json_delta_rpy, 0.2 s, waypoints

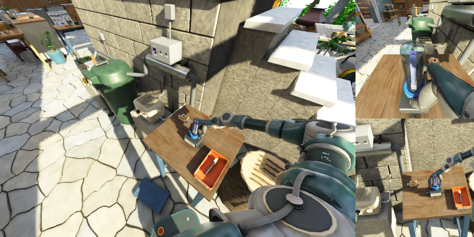R 484 -258 79, -16 57 -81, 97 24 -2, 49, tips 3 15 123, 28 77 126, 9 82 127, -10 43 56, -22 41 51. Base. Camera 126 -28 689, 63 -21 -75, -32 -95 0

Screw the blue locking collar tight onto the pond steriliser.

{"arm": {"position": {"x": 2.6, "y": -5.5, "z": 1.1}, "rotation": {"roll": 0.1, "pitch": -1.4, "yaw": -1.7}, "grip": 0.53, "thumb": {"thumb_x": -1.0, "thumb_y": -1.0, "thumb_z": -1.0}, "index": {"index_x": -1.0, "index_y": 1.0, "index_z": -1.0}, "middle": {"middle_x": -1.0, "middle_y": 2.0, "middle_z": -1.0}, "ring": {"ring_x": -0.2, "ring_y": -0.6, "ring_z": -0.5}, "little": {"little_x": 0.3, "little_y": 0.0, "little_z": 0.1}}, "base": {"forward": 0.0, "left": -0.1, "turn_left": 0.0}}
